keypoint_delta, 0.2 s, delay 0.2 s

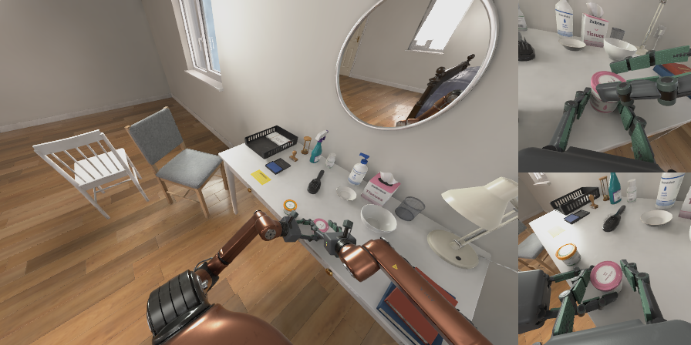R 284 697 417, -5 56 83, 100 0 6, 71. L 268 749 422, 89 40 21, 23 0 -97, 61. Camera 1531, 0 67 74, 100 0 0

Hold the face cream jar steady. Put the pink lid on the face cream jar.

R501507500485501499513501502 L500501500499501505501501496
